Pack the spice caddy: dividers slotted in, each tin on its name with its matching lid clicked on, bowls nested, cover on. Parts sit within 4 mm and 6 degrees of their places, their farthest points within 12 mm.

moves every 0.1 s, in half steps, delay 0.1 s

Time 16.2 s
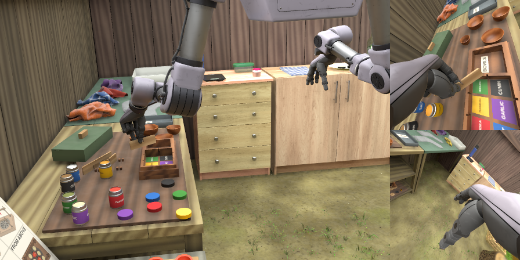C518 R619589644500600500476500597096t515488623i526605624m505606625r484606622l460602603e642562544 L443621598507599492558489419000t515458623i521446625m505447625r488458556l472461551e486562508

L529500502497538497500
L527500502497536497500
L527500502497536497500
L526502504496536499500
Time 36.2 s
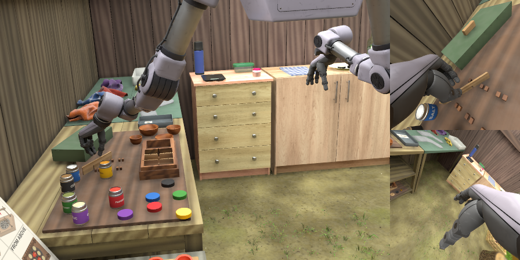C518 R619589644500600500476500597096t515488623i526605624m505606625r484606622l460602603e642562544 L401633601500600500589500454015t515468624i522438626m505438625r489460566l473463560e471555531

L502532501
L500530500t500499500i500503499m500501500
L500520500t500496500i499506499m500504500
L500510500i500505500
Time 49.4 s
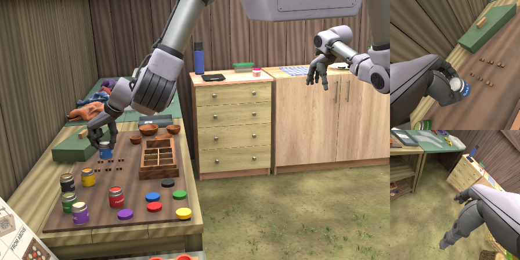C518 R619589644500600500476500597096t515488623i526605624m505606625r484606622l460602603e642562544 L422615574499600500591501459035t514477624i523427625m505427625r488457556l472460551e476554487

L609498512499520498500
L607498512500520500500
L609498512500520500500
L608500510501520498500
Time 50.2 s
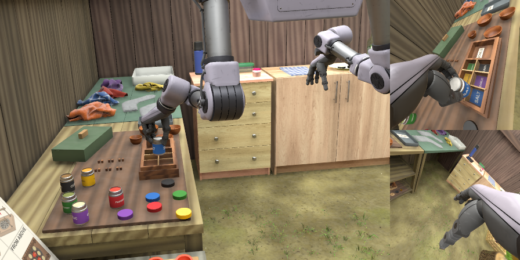C518 R620589644500600500476500597096t515488623i526605624m505606625r484606622l460602603e642562544 L466616578500600500577500436035t514477624i523427625m505427625r488457556l472460551e517560487

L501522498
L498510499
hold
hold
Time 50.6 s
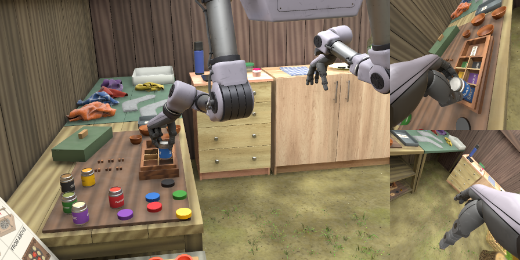C518 R619589644500600500476500597096t515488623i526605624m505606625r484606622l460602603e642562544 L467620578500600500576500435035t514477624i523427625m505427625r488457556l472460551e517560487

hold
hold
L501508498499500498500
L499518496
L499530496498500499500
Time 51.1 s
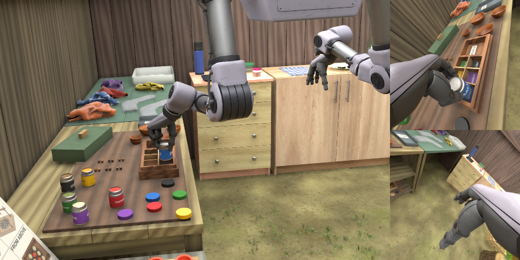C518 R619589644500600500476500597096t515488623i526605624m505606625r484606622l460602603e642562544 L467622577501600499576499435035t514477624i523427625m505427625r488457556l472460551e517560487

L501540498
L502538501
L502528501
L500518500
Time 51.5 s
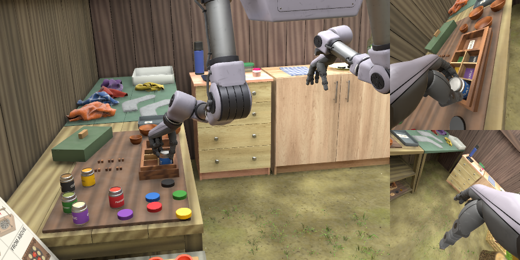C518 R619589644500600500476500597096t515488623i526605624m505606625r484606622l460602603e642562544 L467629577501600499576498435035t514477624i523427625m505427625r488457556l472460551e516561488

L499510502t505469490i499518496m500516495
Lt502489498i499506499m500506499
L500498500t499500500i500499500m500499500
Lt499500500
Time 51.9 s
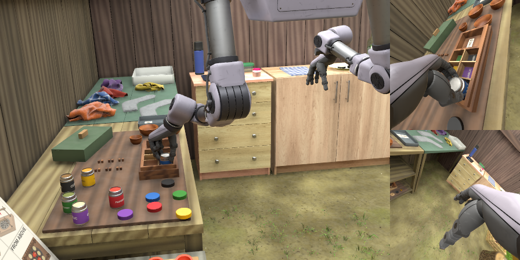C518 R619589644500600500476500597096t515488623i526605624m505606625r484606622l460602603e642562544 L467631577501600499576499435038t515479625i523426625m505427625r488457556l472460551e516561489

Lt499500500i500499500m500499500
Li500499500m500499500
Lt500502499i500497500m500497500
Lt501507499i501494500m500493500r500501503l500501502
Lt501508499i501494500r500503506l500501504
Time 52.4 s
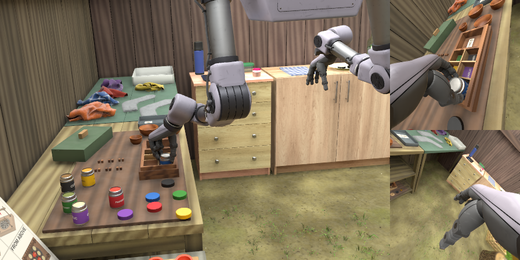C518 R619589644500600500476500597096t515488623i526605624m505606625r484606622l460602603e642562544 L467631577501600499576499435043t514481624i523423625m505423625r488457556l472460551e516561489

Lt501504500i500497500m500497500r500503507l500501504
L500494500m500501500r500502506l500501505
L500484500i500502500m500502500r500500504l500501504
L500470500r500500503l500501504
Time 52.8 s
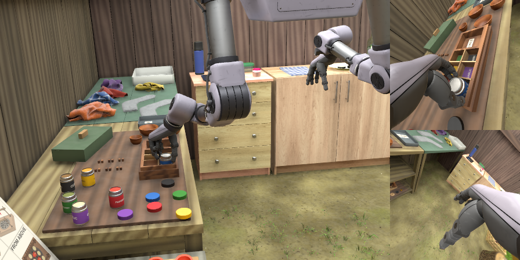C518 R619589644500600500476500597096t515488623i526605624m505606625r484606622l460602603e642562544 L467630577501600499576499435052t515486624i524419625m505420625r489460564l473462557e516561489

L500456500i500502500
L500458500
L500470500
L500484500
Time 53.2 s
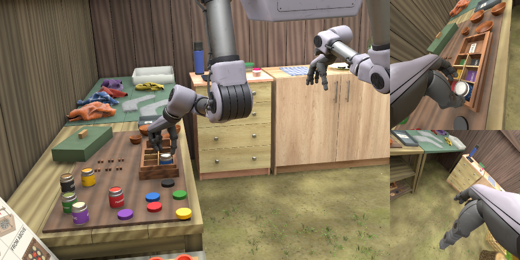C518 R619589644500600500476500597096t515488623i526605624m505606625r484606622l460602603e642562544 L467622577501600499576499435051t515486624i523421625m505421625r489460566l473462560e517560487

hold
hold
hold
B494499503
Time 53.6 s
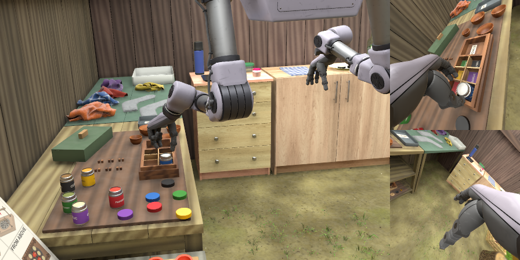C518 R619589644500600500476500597096t515488623i526605624m505606625r484606622l460602603e642562544 L467621577501600499576499435051t515486624i523421625m505421625r489460566l473462560e517560487

B480495510
B466491518
B459489522
B464490519
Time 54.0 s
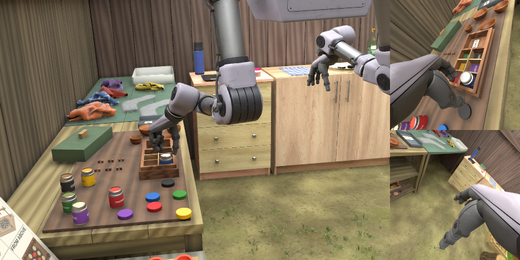C518 R620589635500600500472500596096t515488623i526605624m505606625r484606622l460602603e646562537 L471621561501600498579498438051t515486624i523421625m505421625r489460566l473462560e524560474

B476494512
L499498504
hold
hold
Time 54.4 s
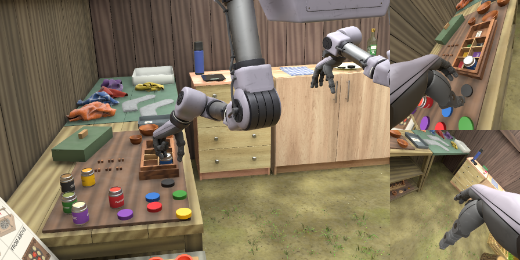C518 R620589631500600500469500595096t515488623i526605624m505606625r484606622l460602603e649562532 L473621554501600499580499440051t515486624i523421625m505421625r489460566l473462560e528560468

hold
hold
hold
L493500489t500501500i500498500m500498500
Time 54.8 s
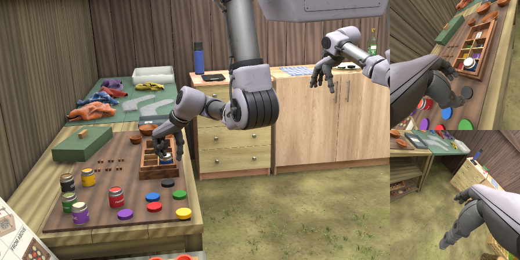C518 R620589631500600500470500595096t515488623i526605624m505606625r484606622l460602603e649562533 L473621554501600499580499440051t515486624i523421625m505421625r489460566l473462560e528560468

L485502473500502500500t500502500i500497500
L471504450500504500500m500498500
L462504432502506501500
L455504420502506501500
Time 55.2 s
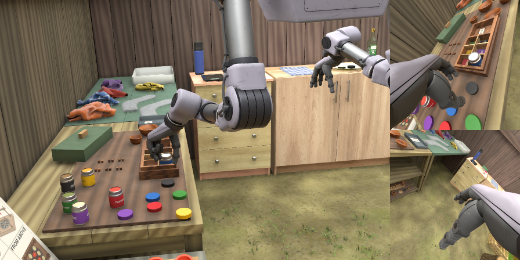C518 R620589631500600500470500595096t515488623i526605624m505606625r484606622l460602603e649562533 L467621545501600499578499438054t515488624i524418625m505419625r489460566l473462560e520556457

L454510419502506501500
L461532436502506501500
L474554455
L489552476
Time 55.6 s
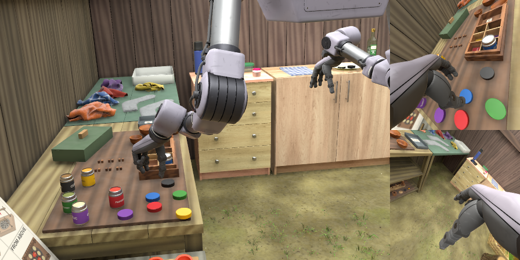C518 R620589631500600500470500595096t515488623i526605624m505606625r484606622l460602603e649562533 L459628531500600500576500435055t515488624i524418625m505419625r489460566l473462560e507548445

L498536493
L500520500499500502500
hold
hold
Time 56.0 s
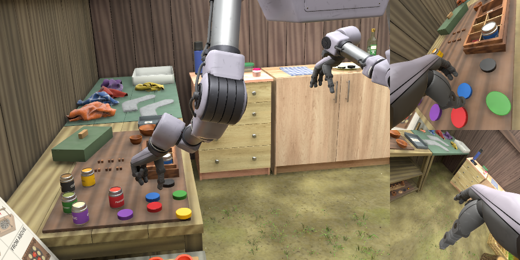C518 R620589631500600500470500595096t515488623i526605624m505606625r484606622l460602603e649562533 L459633530500600500576500435055t515488624i524418625m505419625r489460566l473462560e508550447

L498500499
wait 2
L500508500
L500520500
L500532500
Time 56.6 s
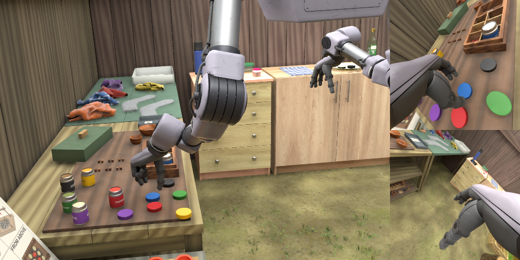C518 R620589631500600500470500595096t515488623i526605624m505606625r484606622l460602603e649562533 L458634530500600500576500435055t515488624i524418625m505419625r489460566l473462560e508550447

L500538500
L500534500
L502524501t500497500i500502500m500502500
L500514500t500494500i500505500m500505500
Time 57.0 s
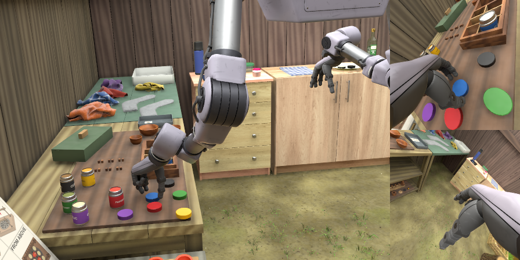C518 R620589631500600500470500595096t515488623i526605624m505606625r484606622l460602603e649562533 L458641530500600500576500435055t515488624i524418625m505419625r489460566l473462560e510553452

L500508500
Lt500496500i500505500m500505500
L500500500t500496500i500505500m500505500
Li500505500m500505500
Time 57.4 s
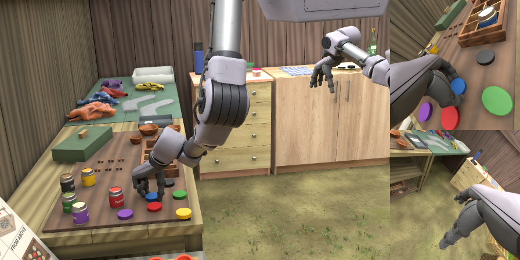C518 R620589631500600500470500595096t515488623i526605624m505606625r484606622l460602603e649562533 L458643530500600500576500435043t515482624i523424625m505424625r489460566l473462560e510553452

Lt500501500i500504500m500505500
Lt501494499m500503499
Lt502476495i499510498m500510497r500500498l500500498
L500496500t504460487i499517496m500516494r500500497
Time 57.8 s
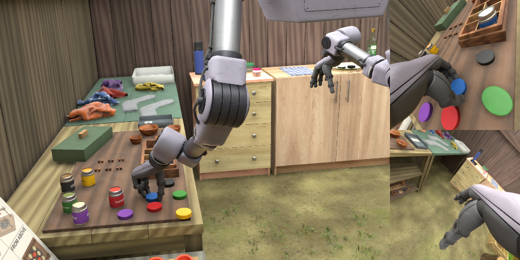C518 R620589631500600500470500595096t515488623i526605624m505606625r484606622l460602603e649562533 L458643530500600500576500435039t515482624i523427625m505428625r489460566l473462560e510553452

L500482500t504458484i498520494m500519492l500500497
L500464500t504458483i498522493m500522491r500500497
L499434504498500499500m500523491r500500497l500500498
L502412515l500500498
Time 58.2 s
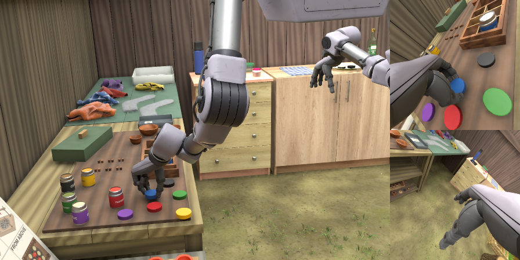C518 R620589631500600500470500595096t515488623i526605624m505606625r484606622l460602603e649562533 L458639530500600500576500435036t514478624i523428625m505427625r489460563l473462557e509552450

L506414544r500500497l500500498
L512432571
L517458597t507458483i498521494r500499497l500499498
L518482606
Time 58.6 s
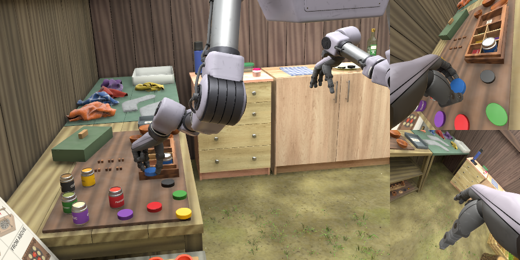C518 R620589631500600500470500595096t515488623i526605624m505606625r484606622l460602603e649562533 L460621541500600500576500435036t513478624i523428625m505427625r489460559l473462554e511555454

L519492608
L521490611r500499499l500499498
L519490608
L516494599
